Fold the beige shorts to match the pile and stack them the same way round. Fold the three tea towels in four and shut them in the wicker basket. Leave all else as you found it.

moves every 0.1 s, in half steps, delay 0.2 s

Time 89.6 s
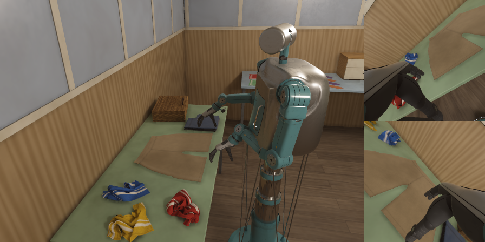C526 R535715683500600500400500506096t515488623i521606624m504606625e629656669 L546718578500600500600500494096t515512623i521394624m504394625e600673508

hold
B501496505
B503487517
B507476534
B511465549
B513458559
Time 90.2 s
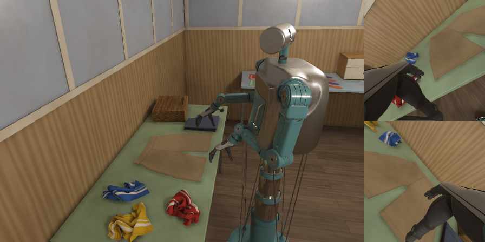C526 R530715684500600500400500502096t515488623i521606624m504606625e626656672 L545718578500600500600500498096t515512623i521394624m504394625e601673510

B515454564
B515453565
B514457561
B512463552
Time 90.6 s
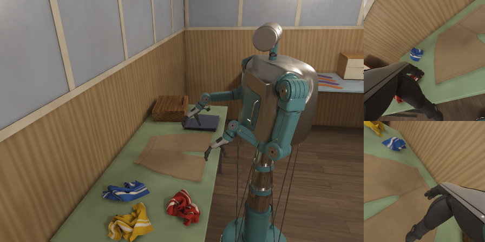C526 R504715686500600500401500484096t515488623i521606624m504606625e602656690 L537718585500600500599500516096t515512623i521394624m504394625e605673526

B508472539
B505484523
B502495508
hold
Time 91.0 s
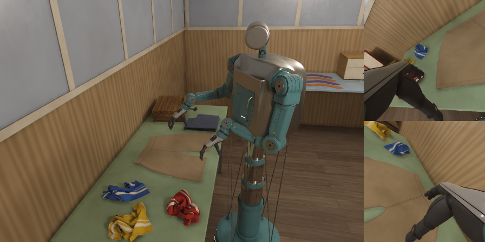C526 R482716684500600500405500469096t515488623i521606624m504606625e576656703 L531719589500600500595500531096t515512623i521394624m504394625e606673542

hold
hold
hold
hold
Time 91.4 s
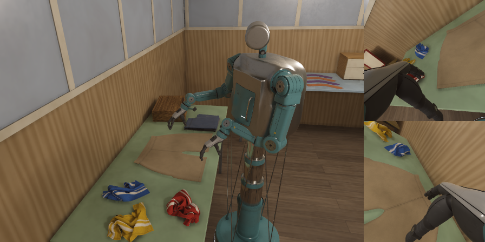C526 R482715683500600500405500469096t515488623i521606624m504606625e574656704 L531718588500600500595500531096t515512623i521394624m504394625e606673543

hold
hold
hold
Re501506502 Le500508500
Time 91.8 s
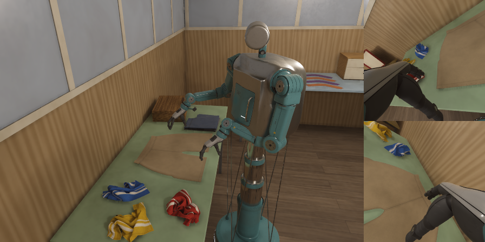C526 R482715683500600500405500469096t515488623i521606624m504606625e574656704 L531718588500600500595500531096t515512623i521394624m504394625e606673544

hold
hold
hold
hold
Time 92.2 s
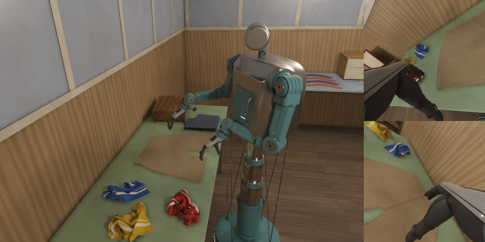C526 R482716683500600500405500469096t515488623i521606624m504606625e574657704 L531718588500600500595500531096t515512623i521394624m504394625e606674544

R487492491500502500500t500501501i500499501m500498500 L496492500500504500500t500499500i500501500m500502500
R473482480500504500500t500507501i500493501m500493500 L490480498500508500500t500493501i500507501m500507500
R456470468500508500500t500511501i500488501m500488500 L483468497500512500500t500489501i500512501m500512500
R445464460500510500500t500515501i500486501m500488500 L479462497500514500500t500486501i500514501m500512500
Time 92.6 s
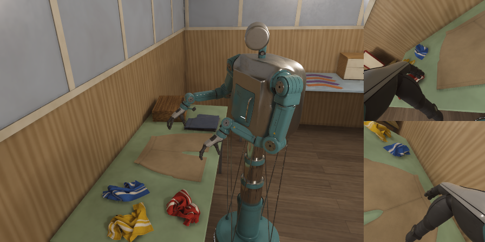C526 R480714682500600500405500470096t515489623i521605625m504605625e573657704 L530717588500600500596500529096t515511623i521395625m504395625e606674543

R439458456500510500500t500513500i500488500m500488500 L478458495500516500500t500487500i500512500m500512500
R436458455500510500500t500512500i500489500m500488500 L478456495500516500500t500488500i500511500m500512500
R436458455500512500500t500513500i500489500m500488500 L479456497500518500500t500487500i500511500m500512500
R438460454500512500500t500513500i500489500m500488500 L477456498500518500500t500487500i500512500m500512500
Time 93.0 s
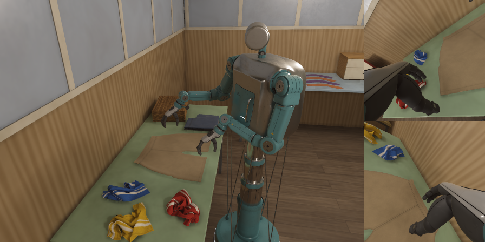C526 R469706673500600500403500476070t515505624i521589626m504591625e563660698 L526709588500600500598500519071t515496624i521411626m504409625e602673541

R439460456500510500500t500502500i500500499m500499500 L478456495500516500500t500499500i500501500m500501500
R439458456500510500500t500510499i500494499m500497499 L478456495500516500500t500490499i500506499m500503499e464496486
R438458454501510502500t500499500i500497500m500498500 L476458496500516500500t500501500i500503500m500502500
R438458454501510502500t500503500m500495500 L476458496500516500500t500497500i500505500m500505500
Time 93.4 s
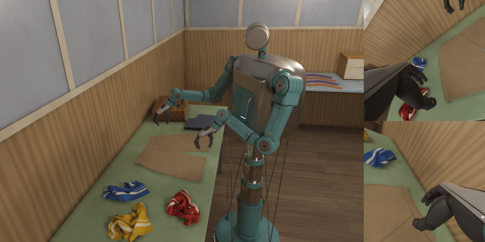C526 R455698664501600500401501485050t515515624i521580625m504581625e549660690 L521699587500600500600500506051t515486624i521421626m504419625e596672539

R439458456498510501500t500501500i500497500m500496500 L477456498500518500500t500499500m500504500
R439460456498512501500t500507500i500496500m500498500 L479456497500518500500t500492499i500505499
R439460456500512500500t501521496i500487498m500494499 L479456497500516500500t501478495i500514497m500506498
R437458457501510502500t500502500i500498500m500499500 L479456497500516500500t500498500i500502500m500501500
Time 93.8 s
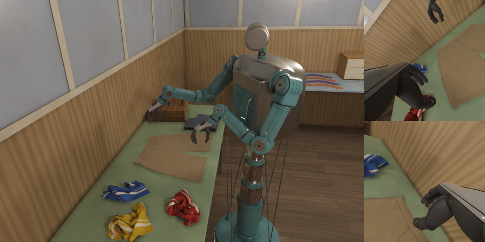C526 R442689654500600500400500492042t515519624i521575625m504576625e535658680 L516690586500600500600500493043t515482624i521425625m504424625e589670536

R439458456501510502500t500495500i500503500m500499500 L479456497500516500500t500505501i500496501
R438460454500510500500i500507501 L476456496500516500500e455476480
R438460454500510500500t500493501 L476456496500518500500m500500501e447468468
R439460456500510500500 L478458495502516499500e448464465
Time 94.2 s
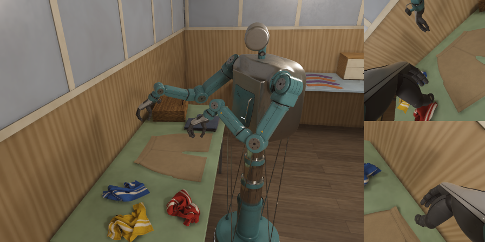C526 R429680644500600500400500501034t515524624i521572625m504574625e522650668 L512681585500600500598500481035t515477624i521429625m504426625e581667535

R452468465501510502500 L483466497502512499500i500499500e460470473
R466476476 L488476499500510500500t500501500e472476483
R483488488 L496488500e487486491
hold
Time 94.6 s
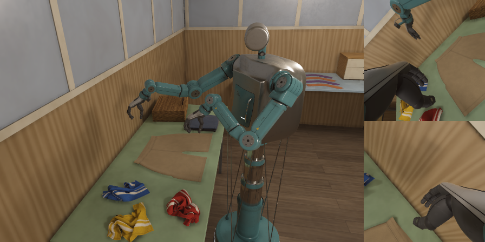C526 R418673636501600500400501508040t515519624i521574625m504574625e511638656 L507673584500600500596500471039t515480624i521426625m504426626e571661528

L500500500
hold
R500500500500502500500
R500504500 L500504500
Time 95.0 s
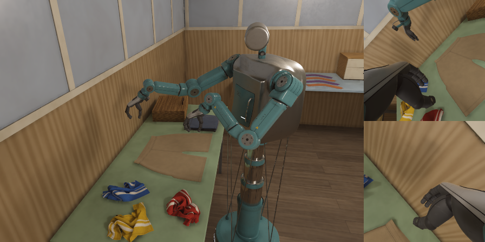C526 R416672635500600500400500508040t515519624i521574625m504574625e509634654 L507672584500600500595500469040t515480624i521426625m504426626e570659527

R500512500e499514498 L500512500e500516504
R500522500e499528498 L500522500e501528506
R500532500e499536498 L500530500e499536507
R498536501e499542498 L498536501e500540504
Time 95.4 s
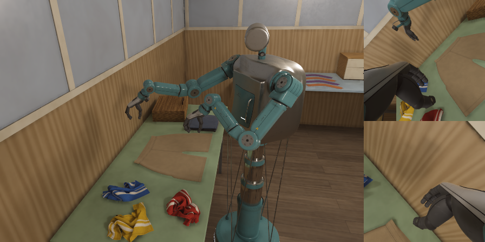C526 R416673635500600500400500509040t515519624i521574625m504574625e509635654 L507673584500600500595500470040t515480624i521426625m504426626e570660527

R500546500e499548498 L500544500e500546504
R500552500e501552497 L500552500e504550505
R500552500e501550497 L500552500e504550505
R500548500e500548500 L500548500e502548504
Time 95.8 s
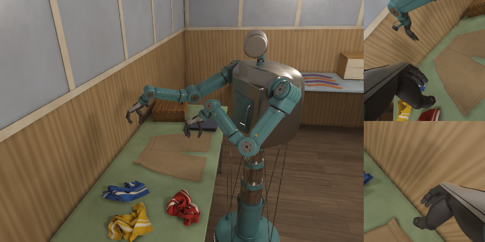C526 R416682635500600501400500509040t515519624i521574625m504574625e509644654 L507682584500600500595500470040t515480624i521426625m504426626e570669528

R500544500e498548501 L500544500e499546503
R500542500e497548499 L500542500e497546504
R500542500e497548499 L500542500e497546504
R500540500e497548499 L500540500e497544504
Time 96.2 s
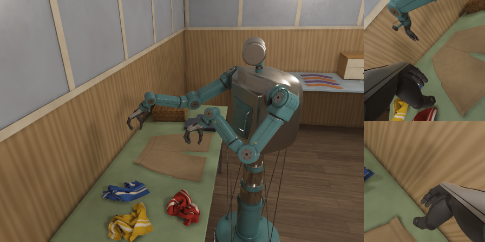C526 R416693635500600501400500509040t515519624i521574625m504574625e509655654 L507693584500600500595500469040t515480624i521426625m504426626e571679529

R500542500e498548501 L500542500499500498500e497544504
R500542500e498548501 L500542500e496544502
R500542500e497548499 L500540500e496544502
R500540500e496546500 L500538500e498544501
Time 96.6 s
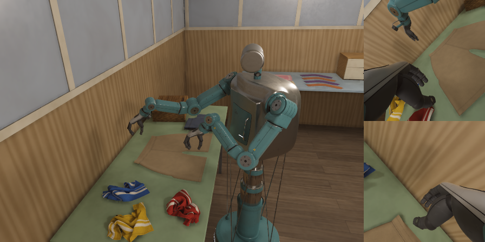C526 R416702635500600500400500509040t515519624i521574625m504574625e509666653 L507702585500600500595500470040t515480624i521426625m504426626e570689529

R500538500e496546500 L500538500e498544501
R500542500e497548499 L500542500e500546500
R500542500e497548499 L500542500e498546501
R500540500e496548500 L500540500e498546501
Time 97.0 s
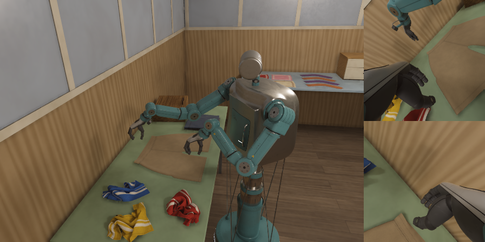C526 R416710635500600501400500509040t515519624i521574625m504574625e508676654 L507710584500600500595500469040t515480624i521426625m504426626e570698530

R498538501e496546502 L500538500e496546502
R500540500499500498500e496548500 L500542500e498546501
R500542500e496550500 L500542500502500499500e498548501
R500544500e496552502 L500542500e497548504
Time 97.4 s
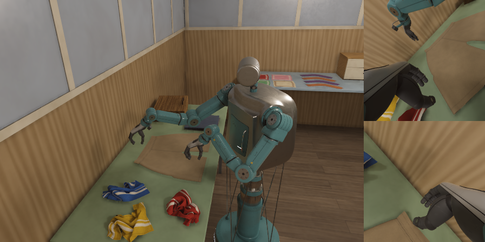C526 R416719635500600500400500509040t515519624i521574625m504574625e508686654 L507719584500600500595500470040t515480624i521426625m504426626e569708530

R500542500e496552502 L498540501e497548504
R500540500e497552499 L498540501e495546503
R500540500e497552499 L500540500e496546502
R500540500e498552501 L500540500e496546502
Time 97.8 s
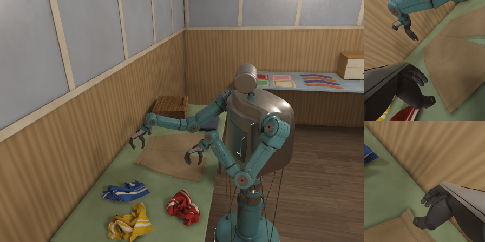C526 R416728635501600500400501509040t515519624i521574625m504574625e507697654 L507728585501600501595500469040t515480624i521426625m504426626e569718531

R500540500e496552502 L500540500e497548504
R500542500e496554502 L500542500e497550504
R500540500e496554500 L500542500e497550504
R500534500e496552500 L500536500e495548507
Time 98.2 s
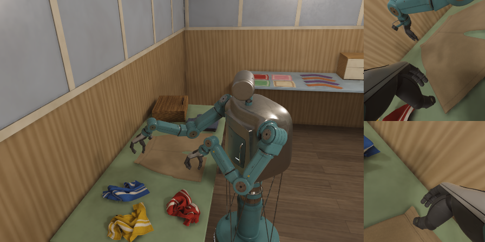C526 R416737635501600500400501509040t515519624i521574625m504574625e506708654 L507736585501600501595500469040t515480624i521426625m504426626e568728531

R500524500e495546498 L500526500498500501500e491542509
R500516500501500502500e497532499 L500516500e495528507
R500506500e499514498 Le500514504
hold
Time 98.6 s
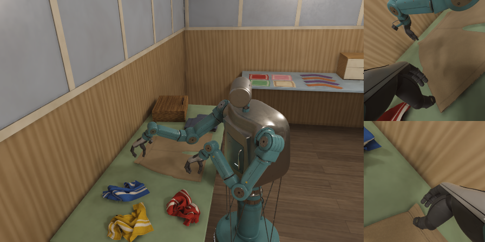C526 R416743635501600500400501509040t515519624i521574625m504574625e505719654 L507743584500600500595500470040t515480624i521426625m504426626e567738533

hold
L500504500
hold
hold
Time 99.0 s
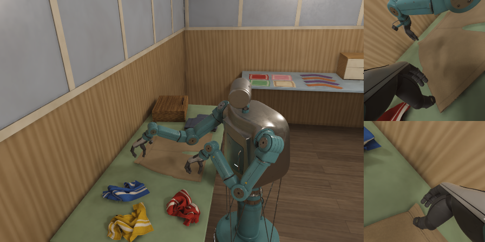C526 R416744635500600500400500509040t515519624i521574625m504574625e505721654 L507744584500600500595500470040t515480624i521426625m504426626e567740533

R500506500 L500506500
R503514501500502500500 L501516502e505502487
R505526502498504501500 L504528503e505500473
R505536502498506501500 L504536503e509502473
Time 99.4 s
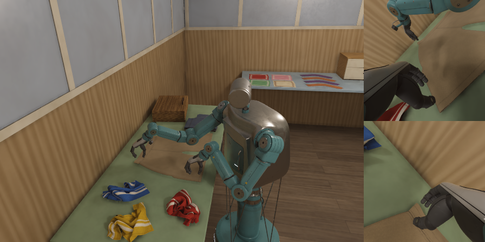C526 R416744635500600500400500509040t515519624i521574625m504574625e505721654 L507745585500600500595500470040t515480624i521426625m504426626e567740533

R505536502500506500500 L504538503
R504528500500504500500 L502530504
R504518500 L501518502
R502508499500502500500 L501508502
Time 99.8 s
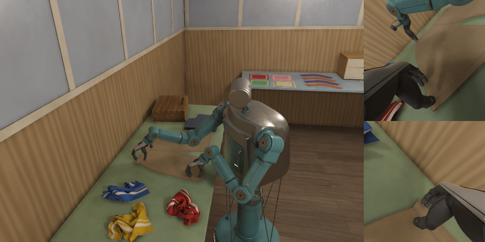C526 R417751635500600500401500513040t515519624i521574625m504574625e508724654 L507752585500600500595500470040t515480624i521426625m504426626e569740529

R500502500
hold
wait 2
R500504500 L500502500
R500506500 L500506500
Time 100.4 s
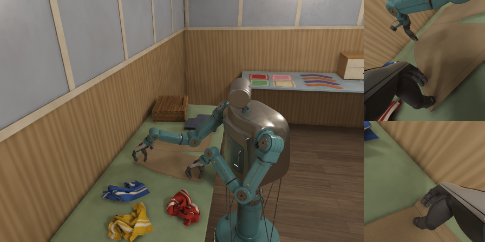C526 R418753635500600500401500514040t515519624i521574625m504574625e508725653 L508753586500600500595500470040t515480624i521426625m504426626e570741529

R500508500 L500508500
R500506500 L500508500
R500506500 L500506500
R500508500 L500506500
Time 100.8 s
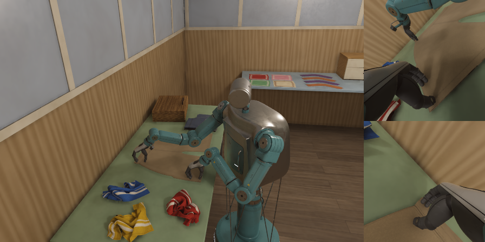C526 R418754635500600500401500514040t515519624i521574625m504574625e509725653 L508754586500600500595500470040t515480624i521426625m504426626e571741529

R500508500 L500506500
R500506500 L500506500
R500506500 L500508500
R500508500 Lm500499500
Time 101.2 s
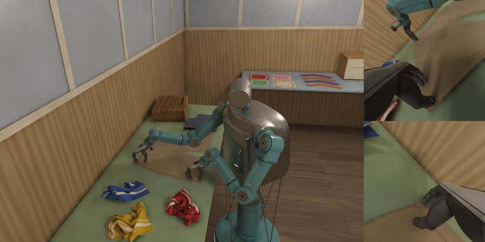C526 R418755635500600500401500514040t515519624i521574625m504574625e509726653 L508755586500600500595500470040t515481624i521426625m504426626e571741528

R500508500 L502506499500500500500
R500510500
Ri500501500
Rt500501500m500501501 L500508500
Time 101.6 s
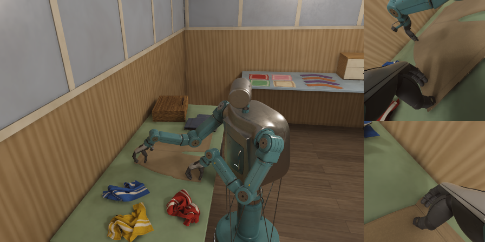C526 R418756635499600500401499514040t515519624i521574625m504574625e509726653 L508756586499600500595501470040t515481624i521426625m504426625e572741528

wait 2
Rt500504500i500498501m500497501 Lt500497500i500503500m500503500
R502510499t500506500i500496500m500495500 L497506499t500496500i500505500m500505500
R504508498i500495500
R506508499t500506500i500494500m500495500 L496506500t500496500i500505500m500505500
R506508499t500506500i500495500m500495500 L494508501t500496500i500505500m500505500
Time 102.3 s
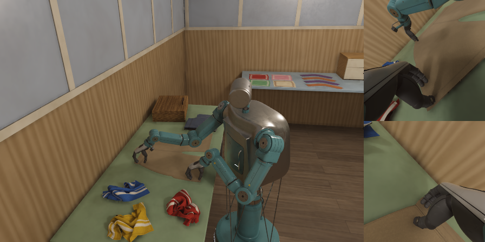C526 R418756635499600500401499514036t515521625i521572626m504571625e509726653 L507756586499600500595501470036t515479624i521428625m504429625e572741528

R506510499t500506500i500495500m500495500 L494506501i500505500m500505500
R506510499t500506500i500494500m500495500 L494506501t500496500i500505500m500505500
R508508498t500507499i500495500m500495500 L494508501t500496500i500506500m500505500
R508508498t500507499i500494500m500495500 L494506501t500496500i500506500m500505500
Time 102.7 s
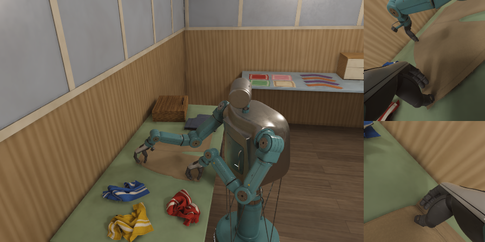C526 R419756635499600500401499514026t515525625i521566625m504566625e510726653 L506756586499600500595501470028t515476624i521433626m504433625e571741529

R508510498t501506500i500494500m500495500 L494506501t500496500i500506500m500505500
R506508499t501505500i500494500m500495500 L494508501t500495500i500506500m500505500
R508508498t501505500i500493500m500495500 L494508501i500506500m500505500
R508510498t500506500i500493500m500495500 L496506500t500495500i500507500m500505500
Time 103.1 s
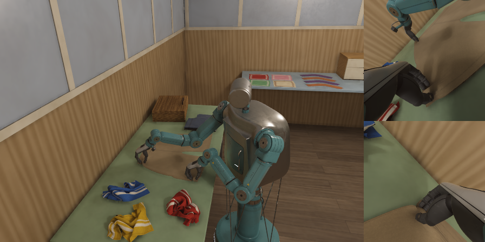C526 R420755635499600500401499514015t515531625i521560626m504560625e511727654 L505756586499600500595501470018t515472624i521439626m504439625e570741529

Rt500506500i500492500m500495500 L497508499t500495500i500507500m500505500
R505510497t500507499i500495499m500494500 L497508499t500495500i500507499m500505500
Rt500503499i500497499m500494500 Lt500494500i500508499m500506500
Ri500499499m500494500 Lt500493500i500508498m500506500
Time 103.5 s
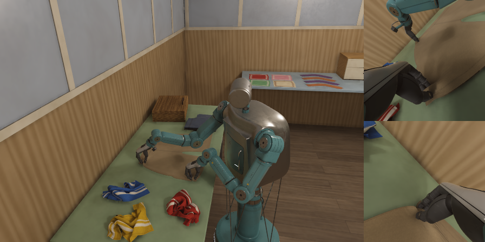C526 R421755634499600500401499514008t515533626i521556627m504556626e512728654 L504755587499600500595501470009t515468625i521445627m504444626e569741530

Rt500506498i500496499m500499499 Lt500497499m500506499
Rt502522493i499486495m500495497 L500508500t500494499i499503499m500502499
Rt504535485i498478489m501491494 Lt502479493i498512495m500507496
Rt506542478i496473485m501488493 L501506497t504465485i497520490m501511494
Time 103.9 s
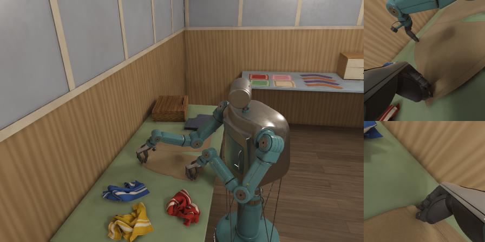C526 R421755634499600500401499514003t515533625i521551626m504552626e512728654 L504755587499600500595501470003t515467626i522450626m504449626e569741530

R500508500499500498500 Lt506457478i497525486m501514492
Rt506540479 L499506498i497525486
hold
hold
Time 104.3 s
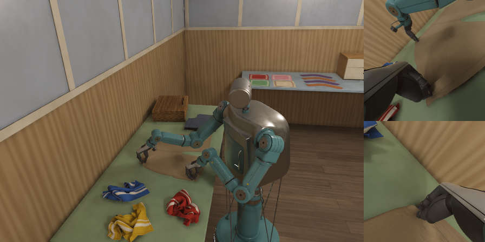C526 R422756634500600500401500514000t515536625i522549625m505550624e512728654 L504756587499600500595501469000t514465625i521451625m505449626e569741530

R499500503497500499500 L500494500500502500500
R500492504494500501500 L500482500
R501482506489500501500 L499466503500504500500
R502472508487500502500t505540479 L501452506499506498500e464482499
R500466509486500502500 L502446508499506498500e453474489
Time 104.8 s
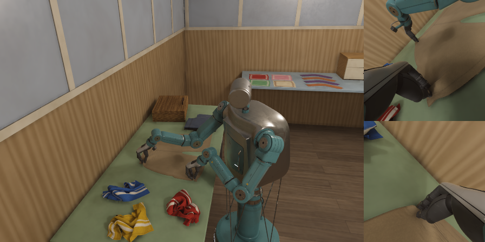C526 R422755635500600497401500514000t515536625i522549625m505550624e512728654 L504754587500600500595500469000t514464625i521451625m504449626e568740530

R500466509486500502500 L502448508500506500500e449468487
R500466513483500502500 L503450510498506501500e450466488
R502466517479500503500 L504450513496508500500e447462492
R504466518478500504500 L505450515494510501500e447458496
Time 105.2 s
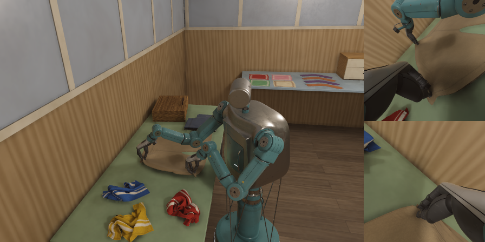C526 R422748636498599487401500514000t515536625i522549625m505550624e512728656 L504743588500600500594500465000t514464625i521451625m504449626e559735529

R504468518477500502500 L505450515495510503500e448454498
R504468518477500502500 L504450518495510503500e451452499
R504470518478500504500 L504452518495510503500e453450503
R503476516482500504500 L504460513495508503500e463458502
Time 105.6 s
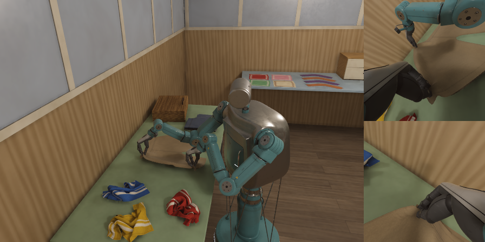C526 R422741639497596471401500513000t515536625i522549625m505549624e512728659 L505733591498600496591500459000t514464625i521451625m504449626e548727527

R501484511487500502500 L503472507e475470503
R500490504 L502486504499502498500e487484502
hold
hold
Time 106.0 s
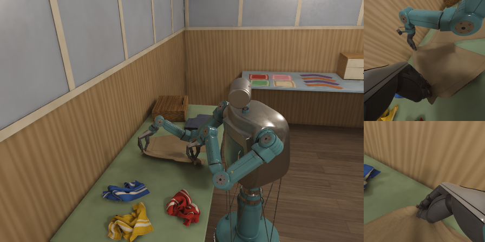C526 R423736642495591459401500513000t515536625i522549625m505549624e512728661 L506724594496600492589500454000t514464625i521451625m504449626e540718528

L500500500
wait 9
R499500498
R498500496 B499499500
R497500495 B498498500
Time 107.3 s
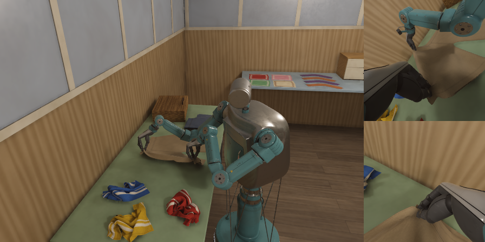C526 R423735642495591458401500513000t515536625i522549625m505549624e512728661 L506724594497600492589499454000t514464625i521451625m504449626e540717528

R499500494 B498497500
R497500490 B498496500
R496500487 B497495500
R495500485 B496494500
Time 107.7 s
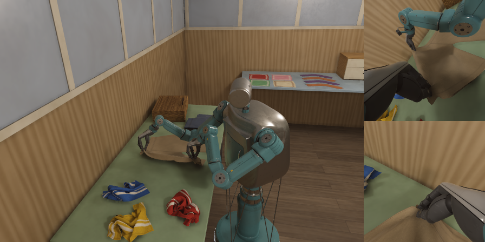C526 R423735642495591458401500513000t515536625i522549625m505549624e512728661 L506724595497600492589499454000t514464625i521451625m504449626e540717529

R497498484 B496493500
R495500480 B495492500
R494500478 B495491500
R495498476 B494490500
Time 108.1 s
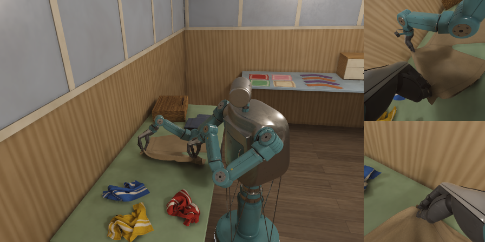C526 R423735641495591459401500513000t515536625i522549625m505549624e512727662 L507724599497600492589499454000t514464625i521451625m504449626e541717532

R494500474 B494490500
R493500472 B493489500
R493500472 B493488500
R493500472 B493488500
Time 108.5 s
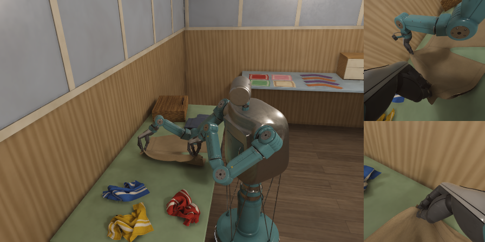C526 R423735641495591459401500513000t515536625i522549625m505550624e513727665 L508724604497600492589499454000t514464625i521451625m504449626e542717537

R492500469 B492488499
R491500467 B492487500
R492500469 B492486500
R491498467 B492486500
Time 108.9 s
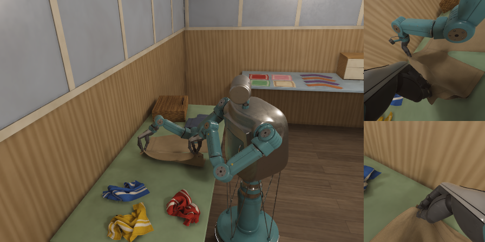C526 R423735641495591458401500514000t515536625i522549625m505550624e513726667 L509724610497600492589499453000t514464625i521451625m504449626e543717543

R492498464 B491486500
R492500464 B491486500
R493500466 B492486500
R491500467 B492486500
